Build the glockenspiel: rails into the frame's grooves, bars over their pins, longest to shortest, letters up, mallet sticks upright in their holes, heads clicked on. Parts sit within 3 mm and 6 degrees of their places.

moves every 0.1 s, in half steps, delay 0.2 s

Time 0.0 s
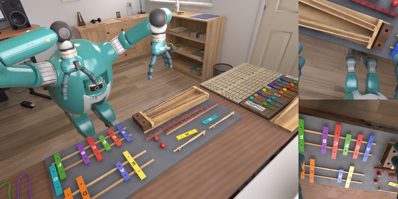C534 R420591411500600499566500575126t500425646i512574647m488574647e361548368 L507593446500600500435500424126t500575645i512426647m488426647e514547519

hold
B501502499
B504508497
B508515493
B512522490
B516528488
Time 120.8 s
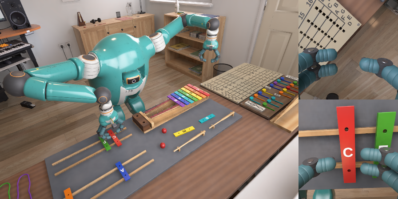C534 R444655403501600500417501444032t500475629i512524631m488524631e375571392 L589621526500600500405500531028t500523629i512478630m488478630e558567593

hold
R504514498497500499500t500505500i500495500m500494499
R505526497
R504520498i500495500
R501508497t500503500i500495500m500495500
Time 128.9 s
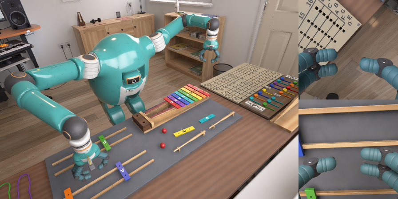C534 R434649347500600500418500443031t500475630i512524631m488524630e376571391 L590621526500600500405500531028t500523629i512478630m488478630e558567593

R455510442
R462510452
R472514464
R482518475
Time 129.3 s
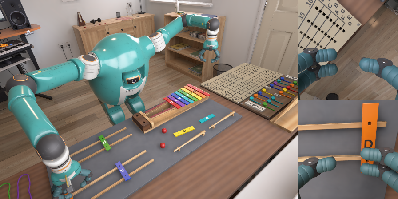C534 R422651332500600500418499443031t500475630i512524631m488524630e378573389 L589621526500600500405500531028t500523629i512478630m488478630e558567593

R490512487
hold
hold
hold
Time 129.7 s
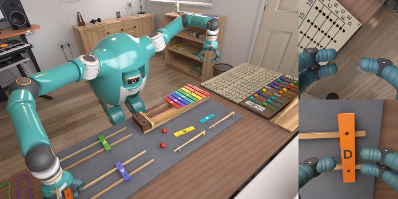C534 R417654326499600500418499443031t500475630i512524631m488524630e379576388 L589621526500600501405500531028t500523629i512478630m488478630e558567593

R500512500500502500500
R501522502
R501524502
R500518500
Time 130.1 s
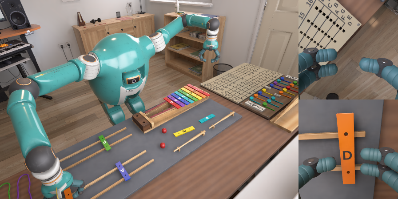C534 R417656326499600499417499444031t500475630i512524631m488524630e379576388 L590621526500600501405500531028t500523629i512478630m488478630e558567593

R500510500
R500504500
R500502500
hold
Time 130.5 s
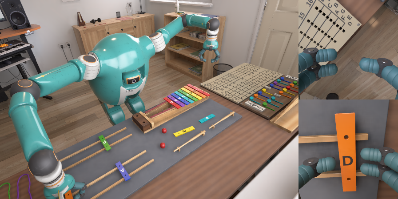C534 R417659327499600499417499444031t500475630i512524631m488524630e380577387 L589621526500600501405500531028t500523629i512478630m488478630e558567593

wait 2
R498500501t500507500i500495500m500495500
R497500504
Ri500495500m500495500
R498500501i500495500m500495500
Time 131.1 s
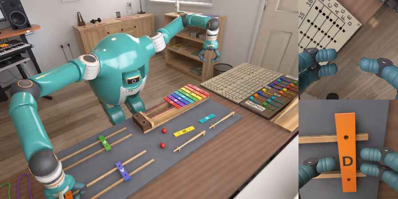C534 R417659327499600499417499444030t500477630i512523631m488523630e380577387 L590621526500600501405500531028t500523629i512478630m488478630e558567593

Ri500495500m500495500
Rt500499500
Rt500500498i500498499m500499499
Rt500503498i500497499m500497499
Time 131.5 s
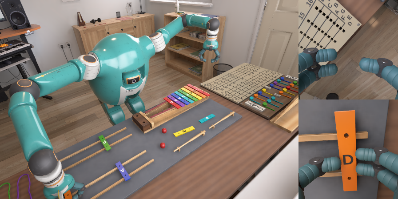C534 R417659327499600499417499444018t500482630i512517631m488517631e380577388 L590621526500600501405500531028t500523629i512478630m488478630e558567593

Rm500498499
hold
R500500500m500498499
hold
R500498500
R500494500t500503499
R508484503i500497499m500498500
R519474508t500504499m500497500
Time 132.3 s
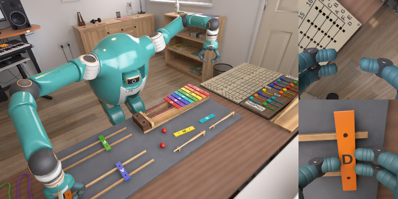C534 R417659327499600499417499444016t500482629i512515631m488516630e379577388 L590621526500600501405500531028t500523629i512478630m488478630e558567593

R536474516i500496498m500496499
R551476524t500505498
R568480532i500495498m500495498e517490494
R579482536t500507497e524492491
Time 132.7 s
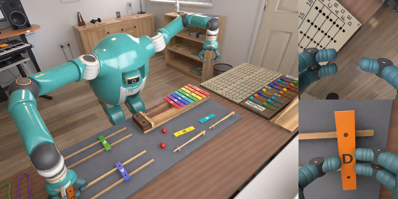C534 R421655329499600499417499444016t500482630i512515631m488515631e379575388 L589621526500600501405500531028t500523629i512478630m488478630e558567593

R593484542502500499500t500507496i500494497m500494497e533498486
R602484547t500508496e543496484
R609484553i500493497m500493497
R611482558t500507496m500494497
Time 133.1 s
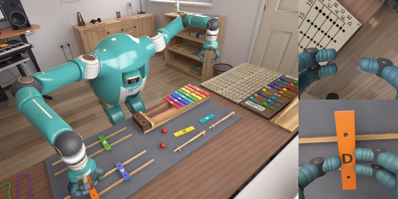C534 R438651337500600499417499444016t500483630i512515631m488515631e384574386 L589621526500600501405500531028t500523629i512478630m488478630e558567593

R610484570i500494497
R603484582t500506496
R589486595t500506497i500495498m500495498
R576488606e544490495
